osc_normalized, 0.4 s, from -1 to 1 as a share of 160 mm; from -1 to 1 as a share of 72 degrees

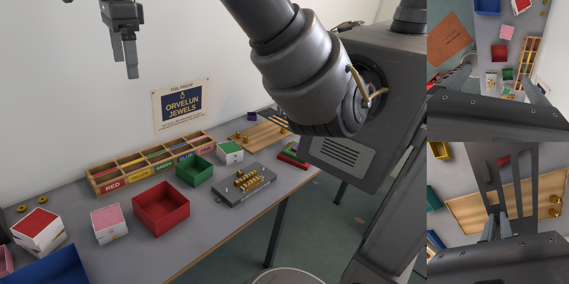R 493 -387 133, 0 0 -100, 10 99 0, 11. L 447 402 526, 0 0 -100, 96 -27 0, 110. Base. Camera -70 665 703, 57 -60 -55, -70 -71 4

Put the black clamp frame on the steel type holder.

[-0.024, 0.585, -0.003, -0.003, -0.002, 0.274, 1.00, 0.000, 0.000, 0.000, 0.000, 0.000, 0.000, -1.00, 0.000, 0.000, 0.000]
